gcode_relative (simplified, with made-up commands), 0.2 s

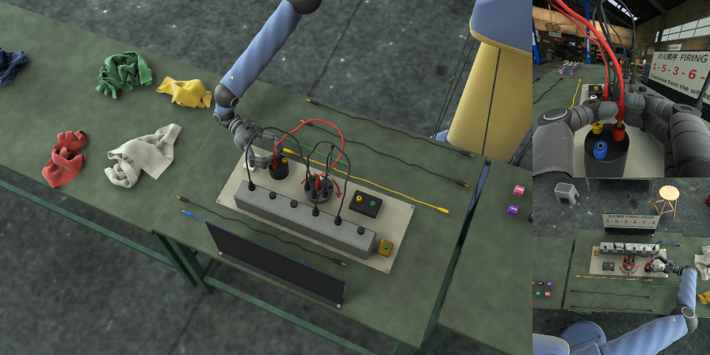R 753 -600 993, 26 96 -7, 97 -26 5, 6, tips 0 -16 158, 15 12 160, -15 14 160. Base. Camera 1499 -17 2623, -36 -31 -88, -50 86 -9

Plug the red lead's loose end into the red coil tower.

G91 G1 X1.0 Y1.9 Z-1.7 A0.0 B0.0 C0.0 S0.0
